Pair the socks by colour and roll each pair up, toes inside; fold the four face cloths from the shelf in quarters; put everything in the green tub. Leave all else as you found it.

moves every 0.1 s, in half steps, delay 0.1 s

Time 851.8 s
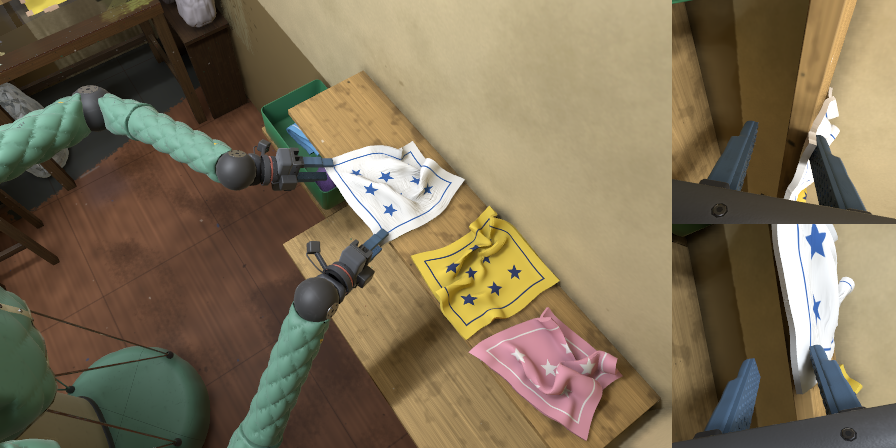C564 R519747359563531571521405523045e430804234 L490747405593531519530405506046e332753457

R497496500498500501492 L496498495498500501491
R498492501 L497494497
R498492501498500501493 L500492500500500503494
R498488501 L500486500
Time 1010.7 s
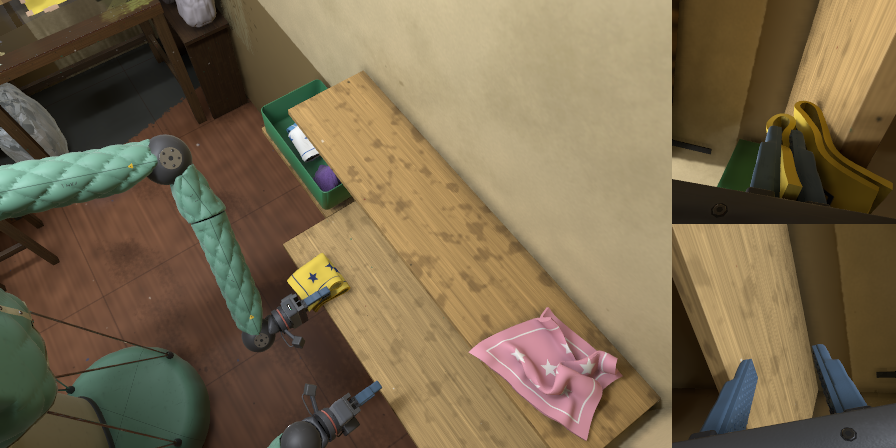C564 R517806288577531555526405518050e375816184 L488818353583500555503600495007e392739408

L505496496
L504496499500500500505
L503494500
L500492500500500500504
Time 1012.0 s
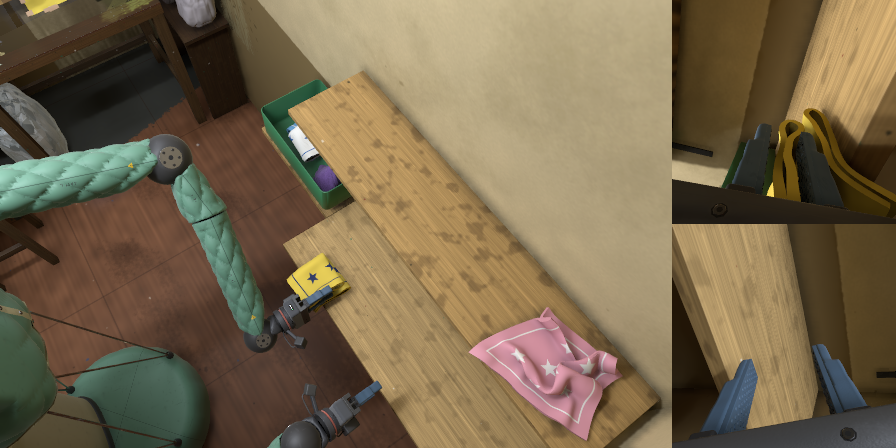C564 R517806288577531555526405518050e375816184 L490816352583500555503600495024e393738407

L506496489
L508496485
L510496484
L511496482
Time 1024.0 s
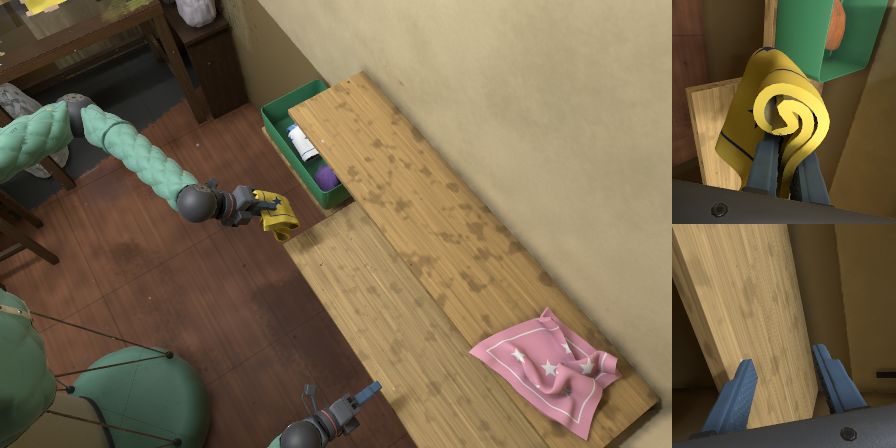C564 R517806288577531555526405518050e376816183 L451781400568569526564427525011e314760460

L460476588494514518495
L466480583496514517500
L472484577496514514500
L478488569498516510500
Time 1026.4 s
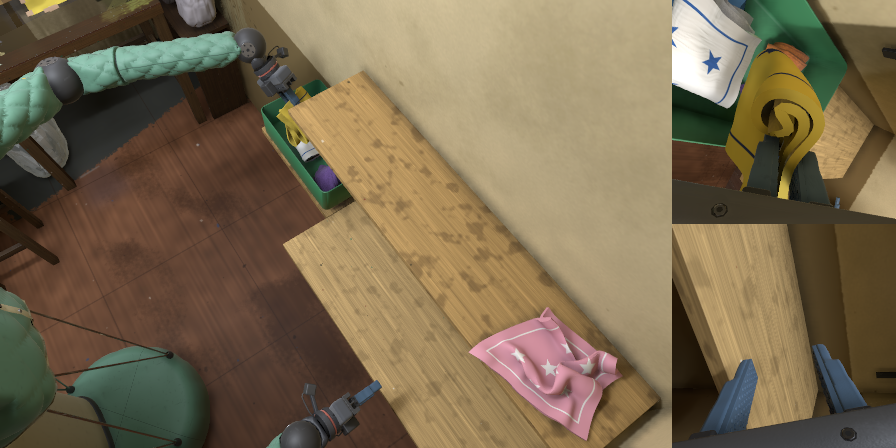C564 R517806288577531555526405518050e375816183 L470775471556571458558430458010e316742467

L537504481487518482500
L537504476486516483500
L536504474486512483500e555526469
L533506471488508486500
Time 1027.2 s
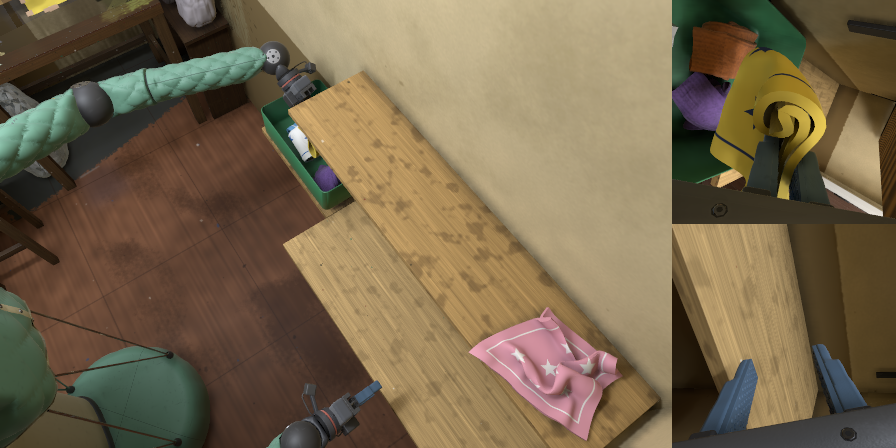C564 R517806288577531555526405518050e375816183 L485779462559553439537415462010e330751459

L540512455497502497500e555508469
L540514452497502497500e553508467
L536512453e548508469
L532512454499500496500
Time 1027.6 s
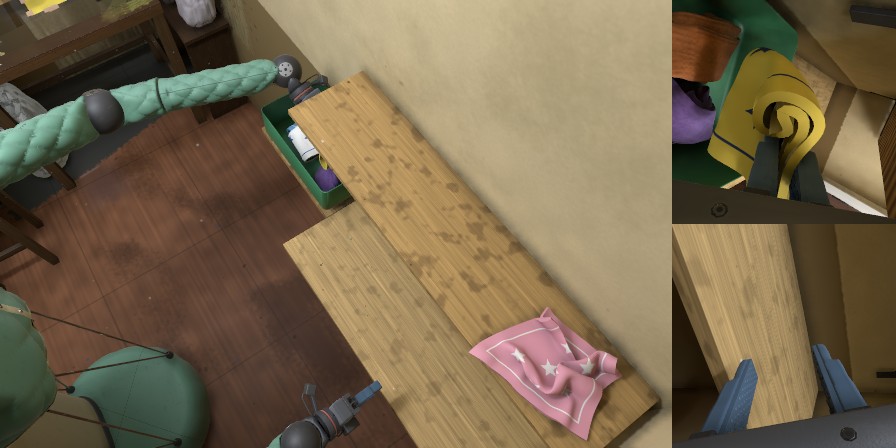C564 R517806288577531555526405518050e375816183 L493782453559551438536414463010e338753454

L528510462
L519506473
L511502482499502498500
L503500492
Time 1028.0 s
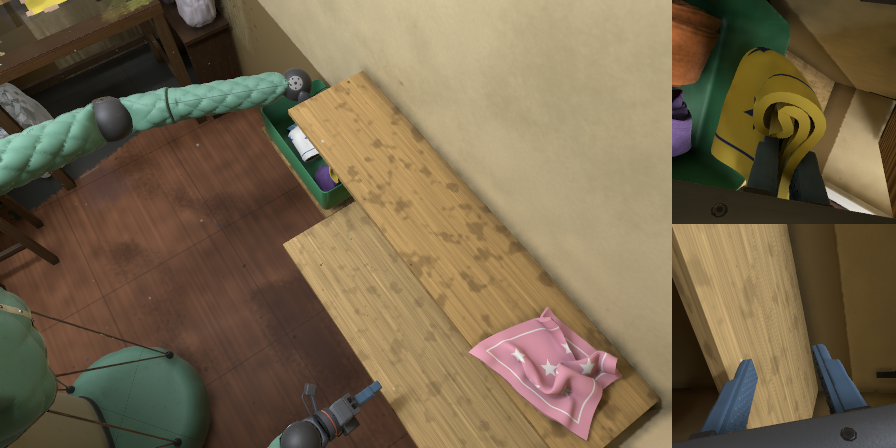C564 R517806288577531555526405518050e375816183 L500785445560550438535414464010e343755450

hold
hold
hold
hold
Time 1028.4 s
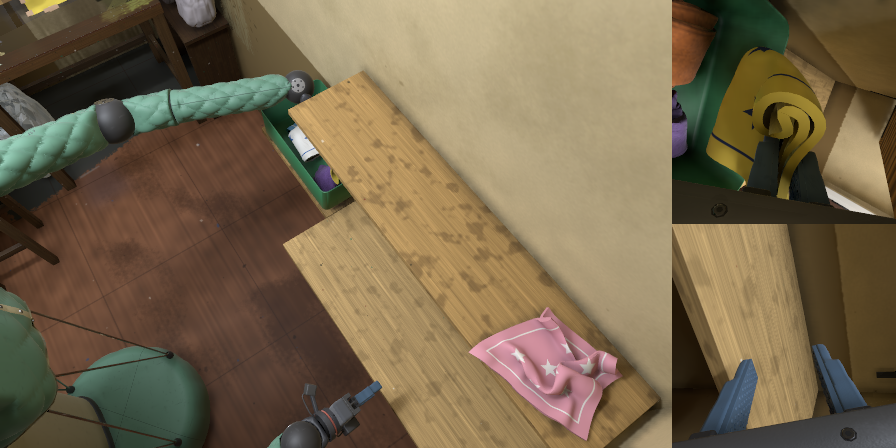C564 R517806288577531555526405518050e375816183 L501785444559550437535413464010e344756449

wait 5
L499498498
L502502496
L503508492500500500500
L505512490
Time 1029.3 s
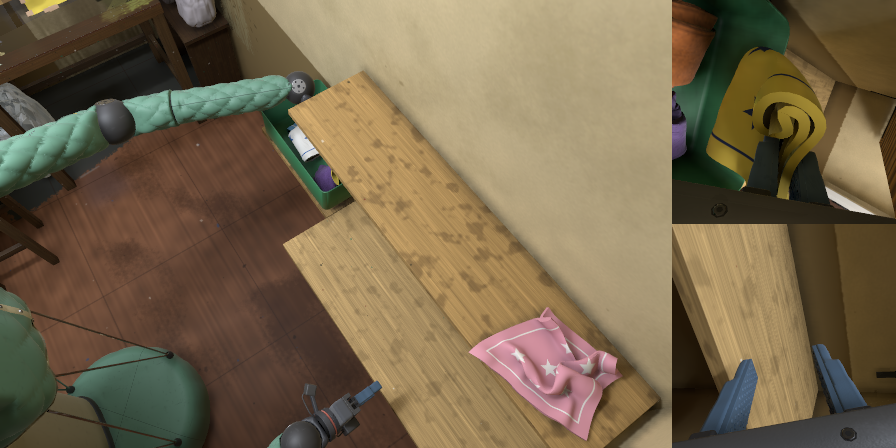C564 R517806288577531555526405518050e375816183 L501786443559550437535413464010e345756449

L505514490503500500500
L503516492
L502516493501500502500
L502516496501500502500
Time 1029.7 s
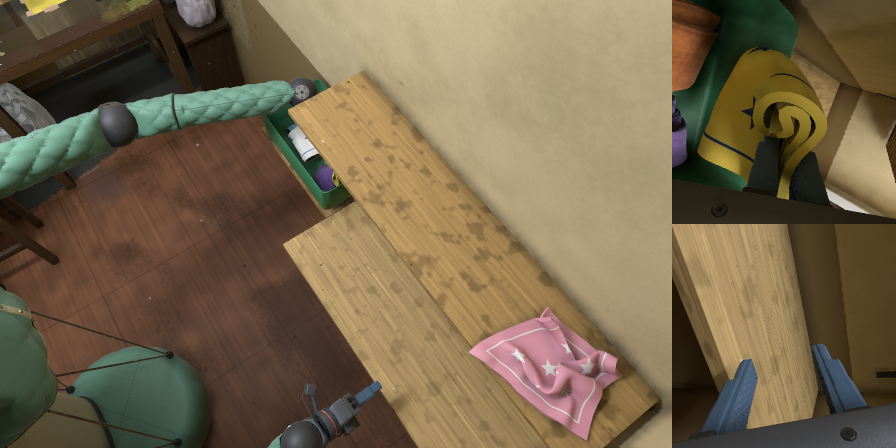C564 R517806288577531555526405518050e375816183 L503790441559552438536414462010e346757447

L497514500504500502500
L493514504504500502500e515492493
L488514510503500503500e512492495
L485510516503500503500
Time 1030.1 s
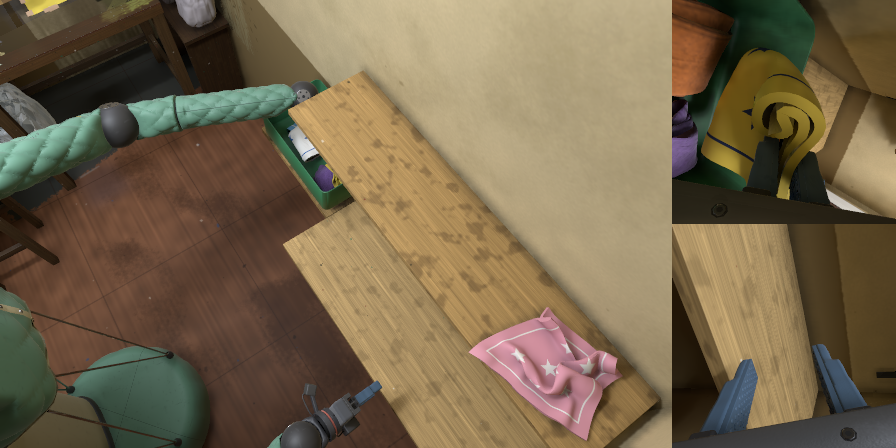C564 R517806288577531555526405518050e375816183 L502794442558555439538416461010e347756447

L480514517505500503500
L480512520505500503500
L480512520505502503500
L480510517505502503500
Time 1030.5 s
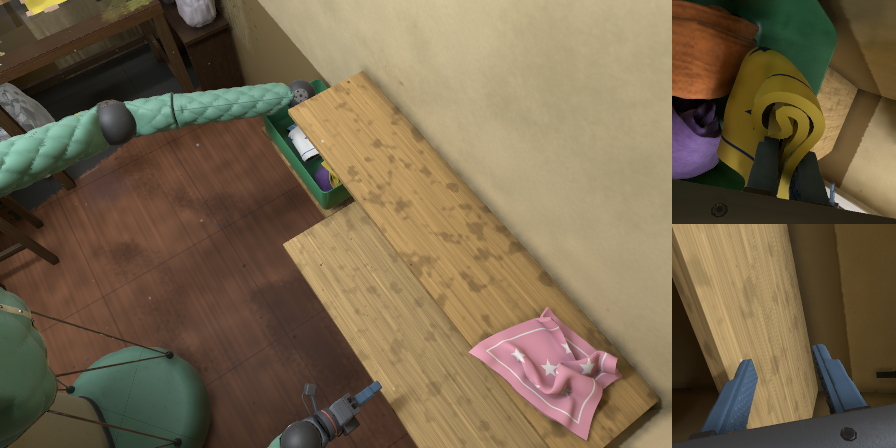C564 R517806288577531555526405518050e375816183 L499798446556558441540419458010e345756448

L480512517507500505500
L480514517505500506500
L480514517504500505500
L479514518505500503500
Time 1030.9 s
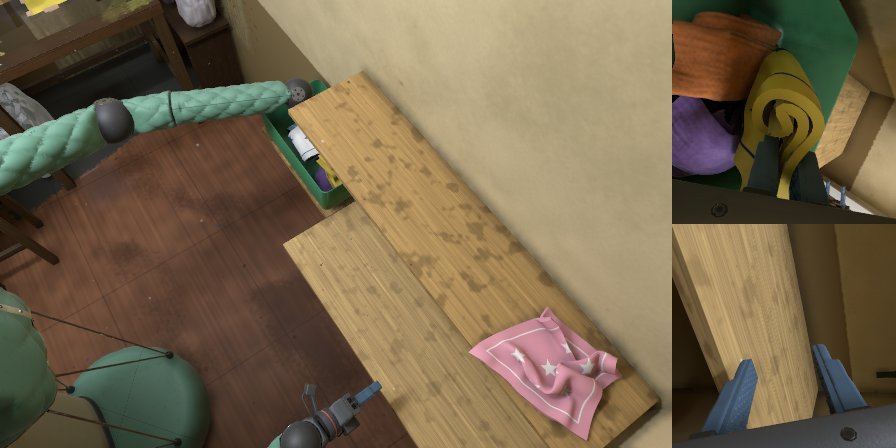C564 R517806288577531555526405518050e375816183 L496801449554562443543421455010e343756449

L479514521505500503500
L480512520505500503500
L482512516504500505500
L482510513504500505500
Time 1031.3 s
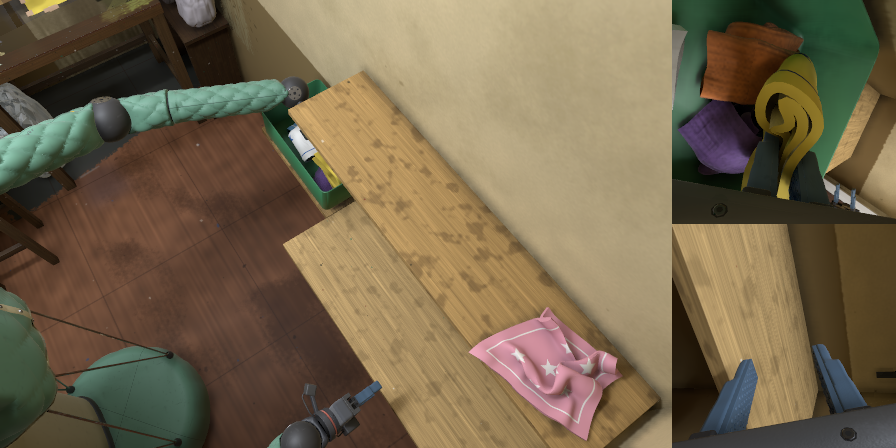C564 R517806288577531555526405518050e375816183 L492805453552565445545424453010e341756451

L487506509
L491502508504502502500
hold
L497496500501500502500
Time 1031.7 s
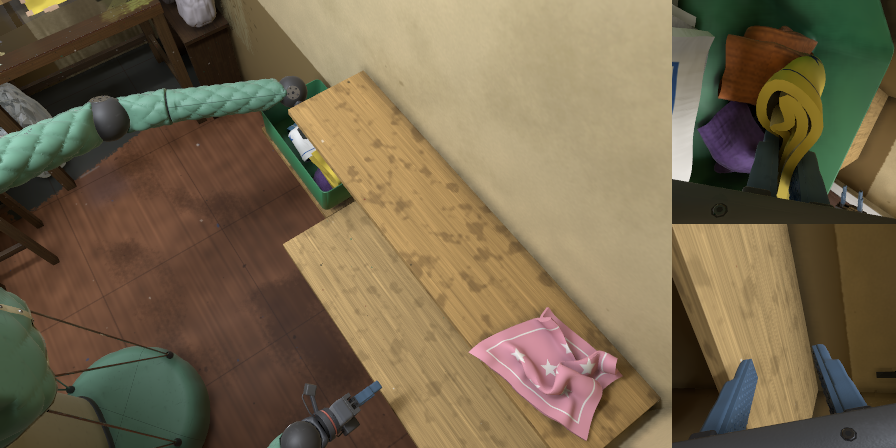C564 R517806288577531555526405518050e375816183 L490806455551567446546426451010e340756451

hold
hold
L496496501
hold
hold
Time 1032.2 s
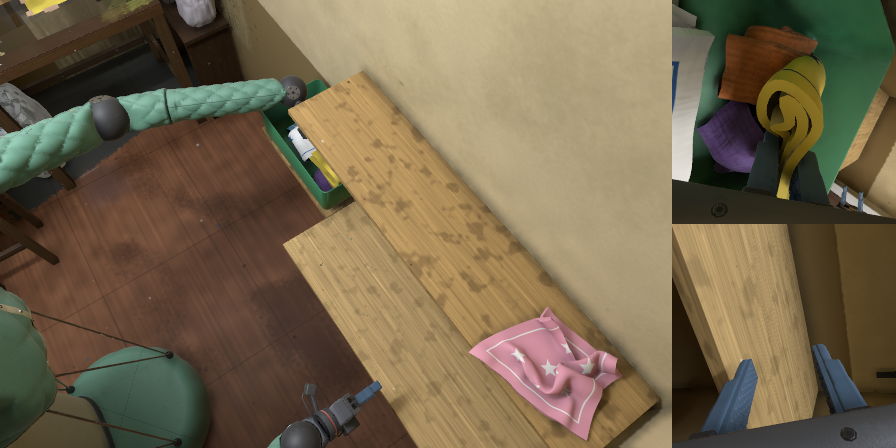C564 R517806288577531555526405518050e375816183 L490806455551567446546426452010e340756451

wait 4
L497496500500500500510
hold
L497498500500500500513
hold
L497498500502500499512
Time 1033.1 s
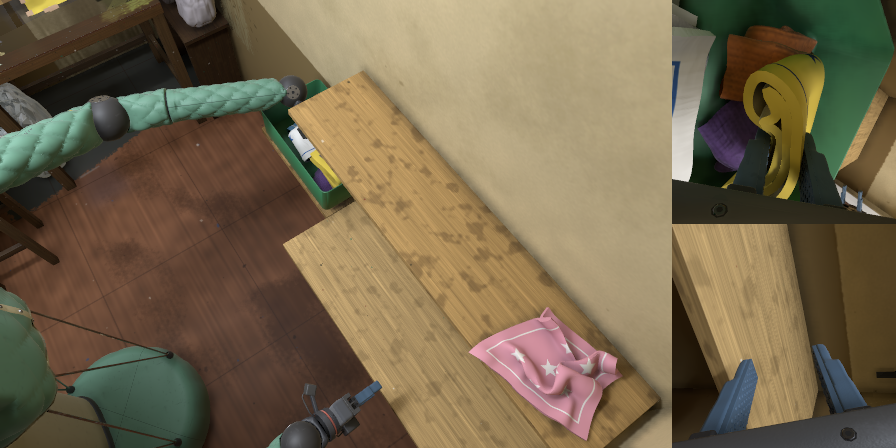C564 R517806288577531555526405518050e375816183 L490806455551567446546426452023e340756451

L497496500e519494494
L496496501501500502512
hold
L496498501501500502511
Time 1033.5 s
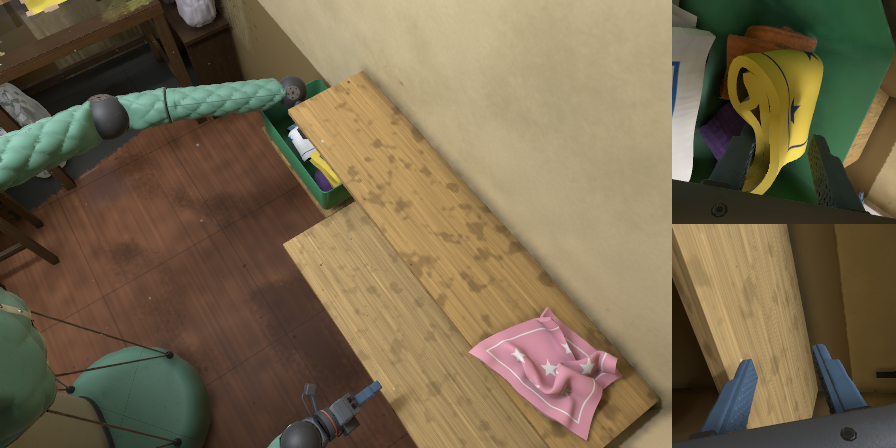C564 R517806288577531555526405518050e375816183 L490806455551567446547426451047e340755452

hold
L497496500500500500512
hold
L496496501
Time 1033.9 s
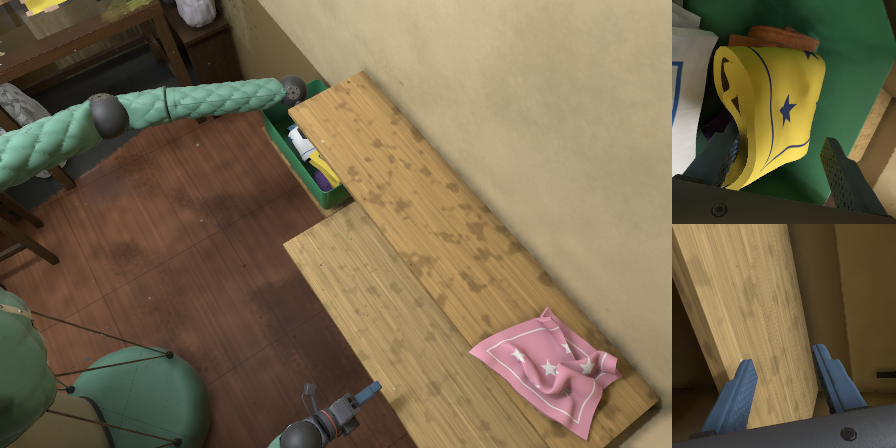C564 R517806288577531555526405518050e375816183 L490806455550568447547427451070e340754452

L495494504501500502500
L492494507
L491492508
L487490509503500500500
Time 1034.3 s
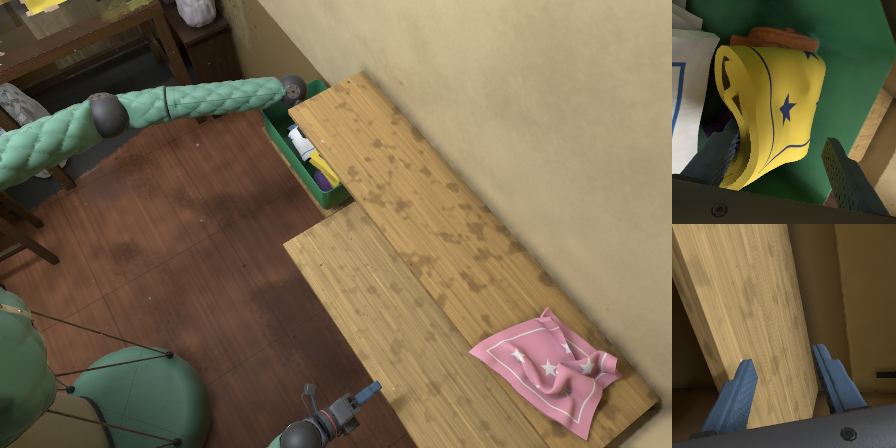C564 R517806288577531555526405518050e375816183 L489806456550569447548427451070e339754453

L488486510
L486486512501500502500
L485488513
L485486513501500502500
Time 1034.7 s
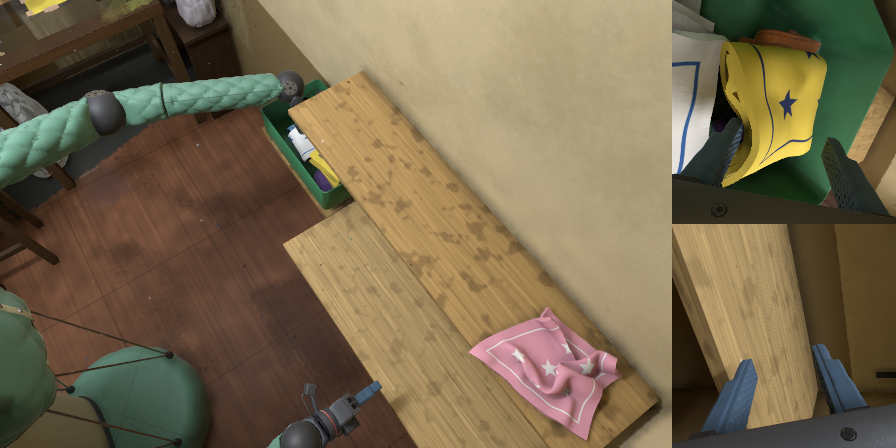C564 R517806288577531555526405518050e375816183 L488804458549570448548428450070e338753454

L483486514
L482482516501498502500
L480480517503496503500
L480474517505494503497
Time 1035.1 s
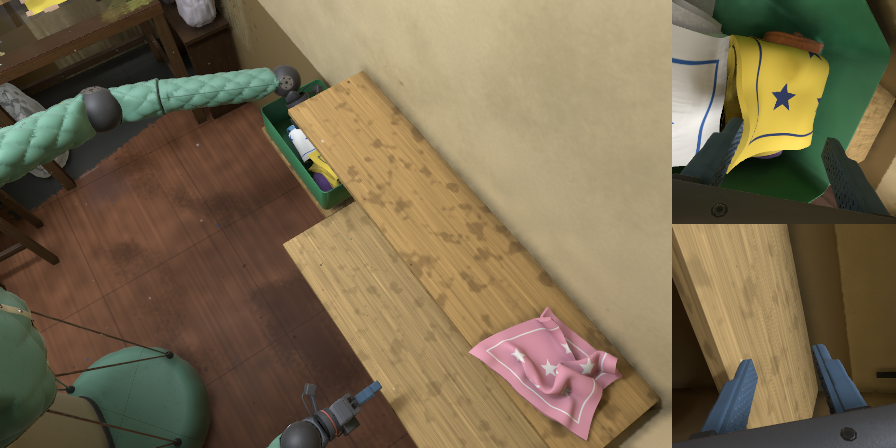C564 R517806288577531555526405518050e375816183 L484801461549571449550429449070e334751457

L479468521505492503500
L474460525504488505500e484474519
L474458525504486505500
L474456528505484506496
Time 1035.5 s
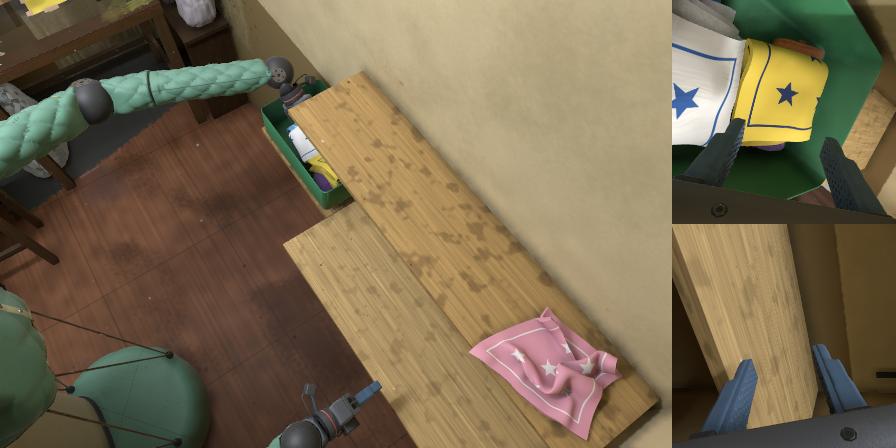C564 R517806288577531555526405518050e375816183 L480795466550574455555433451067e328746462

L476460524505484506500
L477460522504484505500
L480464520504486505500
L485472516501490504497
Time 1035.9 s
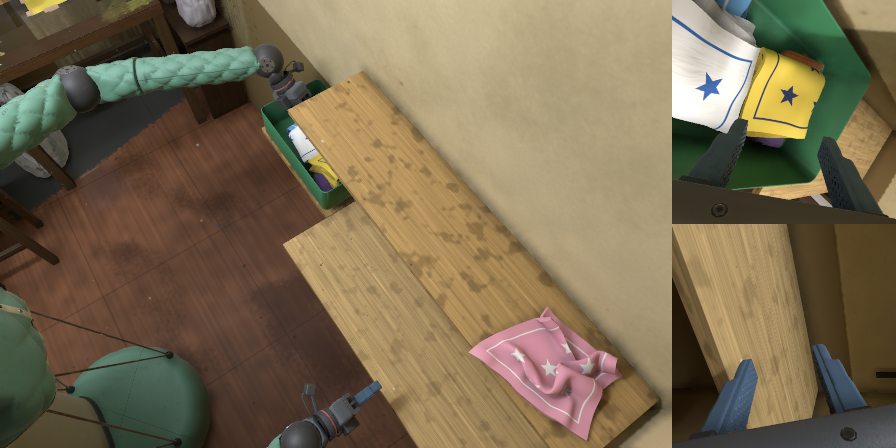C564 R517806288577531555526405518050e375816183 L476788470552577463562436455063e323742465

L489480509500494503500
L491488505501496502500
hold
hold
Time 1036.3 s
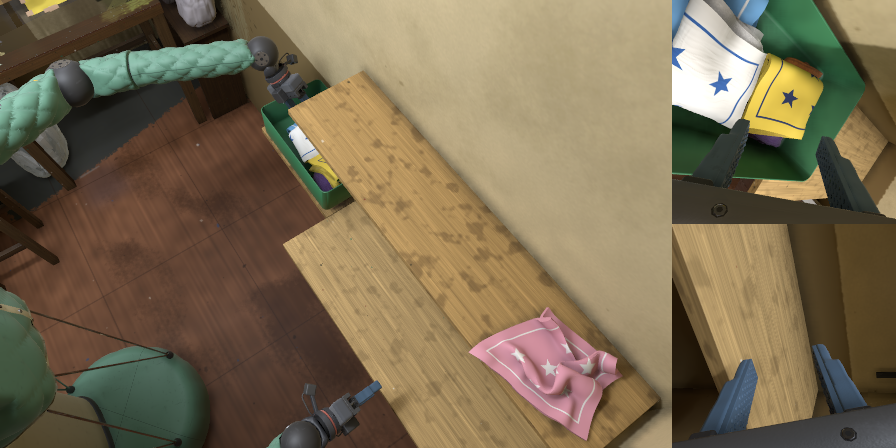C564 R517806288577531555526405518050e375816183 L473784473552579467567438458060e320740467

hold
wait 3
L500496497
hold
hold
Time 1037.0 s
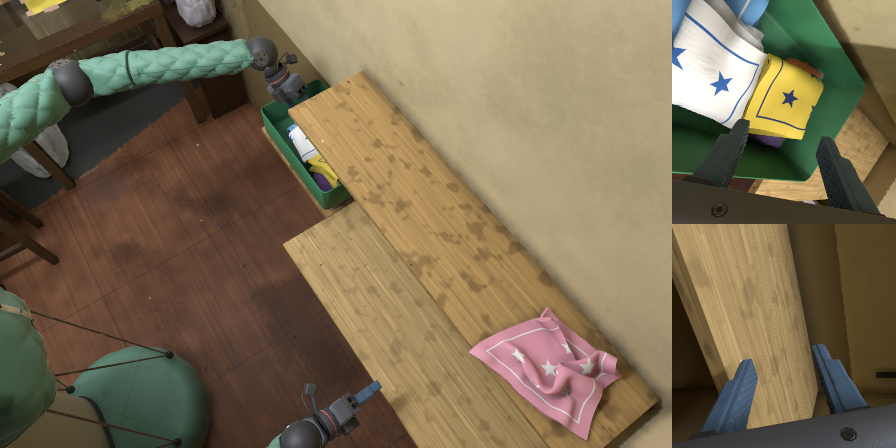C564 R517806288577531555526405518050e375816183 L474784473552579467566438458060e320740467

hold
L490494495500498500500
L482488489500496500497
L470482481499492498500e477496510
L462476475499488498500e462492514
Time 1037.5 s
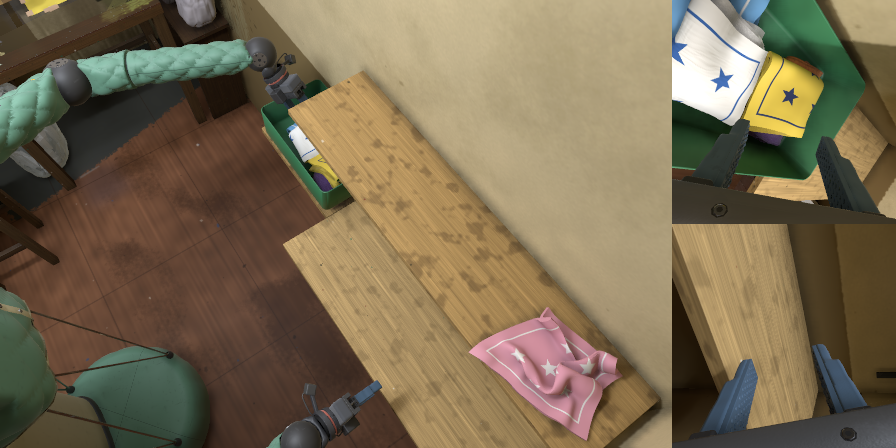C564 R517806288577531555526405518050e375816183 L472783472552579468567438459057e318739468

L453470470499486498500
L446466462499484498497
L441462459499482498500
L438460456497482497500
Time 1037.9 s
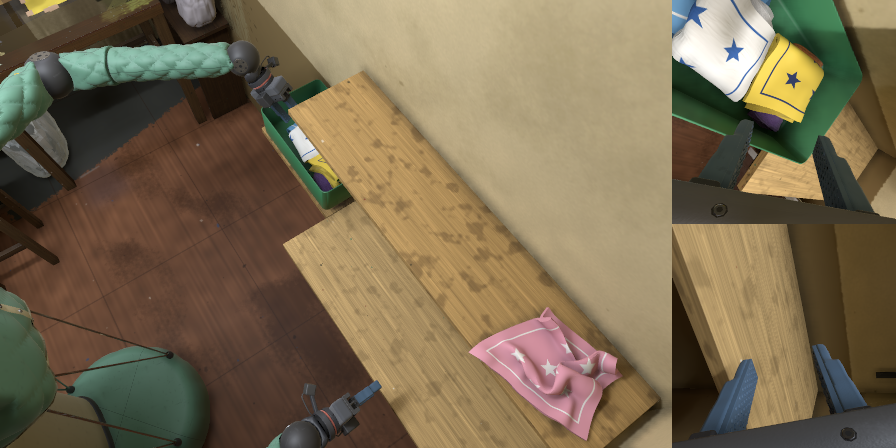C564 R517806288577531555525405518050e375816183 L463778466556578473570437466054e306737472

L437458454499482496500
L438460456499482496500e444480511
L446460459497484497500
L452460462497484497496
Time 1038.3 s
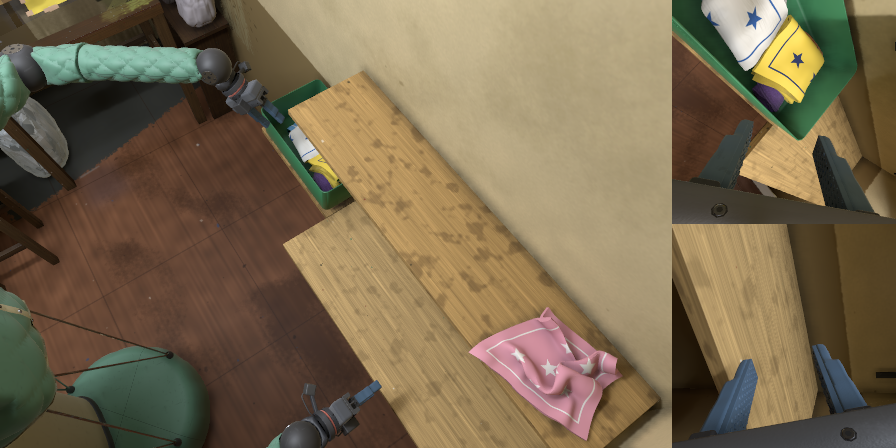C564 R516806288577531555525405518050e376816183 L450770457562576480573435476054e290733475

L463466466499486496500
L471468472499488496500
L484472472499492496500
L494472468499492496500
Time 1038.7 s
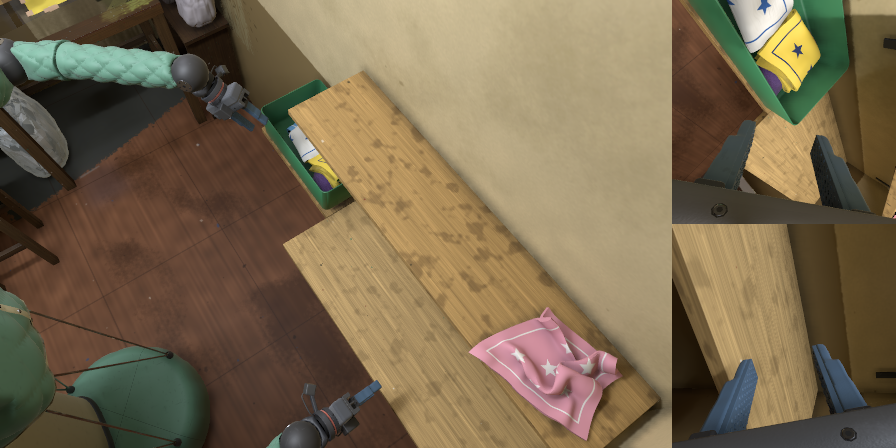C564 R517806288577531555525405518050e376816183 L442763450566574486573433485050e281730476

L504472459498492494500
L514472449499492493500
L522472436499494490500
L528472428499494490500
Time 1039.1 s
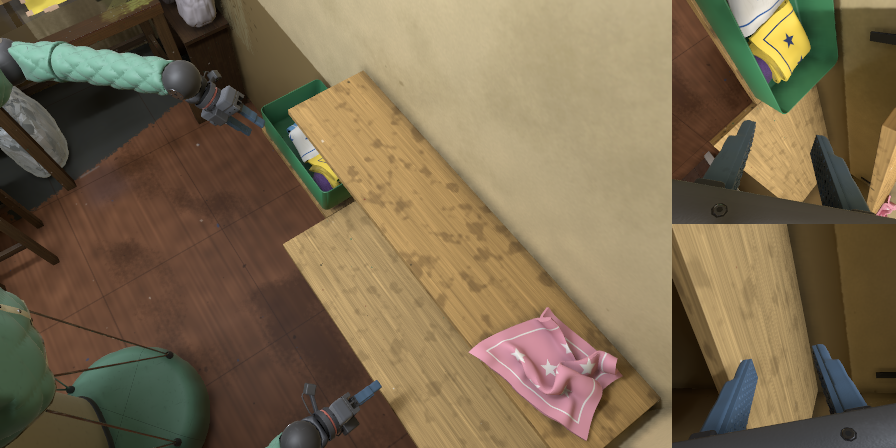C564 R517806288577531555526405518050e376816183 L443758442569571490571430490050e282730476

L533474422499494490500
L539474416498494489500
L543476412498494489500e572526485
L546476410500494487500e579526482
